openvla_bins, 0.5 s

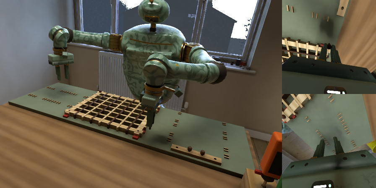R -410 -89 959, -8 92 39, -67 24 -70, 30. L 35 105 686, -7 92 39, -36 34 -87, 13. Base. Camera 1231, 8 -92 -39

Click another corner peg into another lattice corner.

128 128 128 128 128 128 69 98 132 144 128 128 128 1 128 128 128
